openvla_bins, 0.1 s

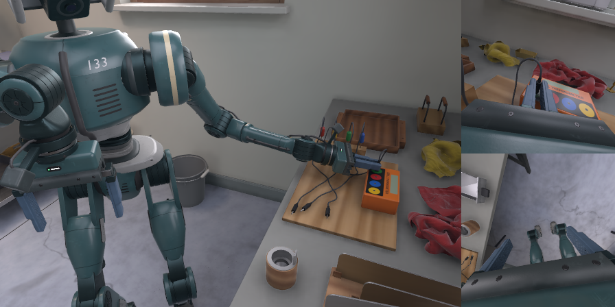R -244 100 508, 4 85 52, -97 15 -17, 110. L 422 33 915, 97 22 -11, -21 52 -83, 10. Base. Camera 598, -4 -85 -52

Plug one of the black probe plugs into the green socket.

128 128 128 128 128 128 255 128 123 125 128 131 125 1 128 128 128
